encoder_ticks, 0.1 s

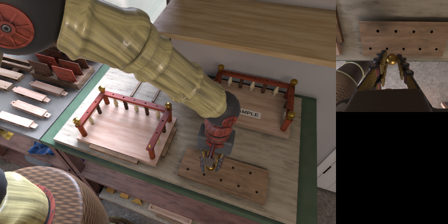R joints 66 15 35 91 0 38 -54, 256 -505 935, 0 -1 -100, -20 -98 1, 24. Torso joints 252. Camera -93 -439 1623, 62 11 -77, 11 -99 -5
2798,2217,2449,3085,2047,2481,1433,24,252

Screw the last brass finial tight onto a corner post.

2756,2157,2463,3147,2047,2464,1367,14,252
